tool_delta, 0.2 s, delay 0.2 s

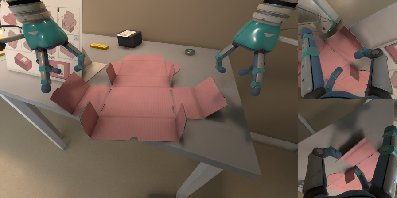R 232 183 297, -12 99 0, -99 -12 1, 41, tips 0 -27 112, 96 0 109, 0 27 111, -96 0 109. L -229 183 305, 11 99 -1, -99 11 1, 42, tips 0 29 112, 94 0 111, 0 -27 111, -94 0 111. Base. Head 2 44. Camera 1098, 0 69 72, 100 0 0

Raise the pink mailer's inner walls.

R497488495504500500499t500500500i501500500m500500500r499500500 L498512494496500500498t500498500i503500497m500500500r497500497 B500500500
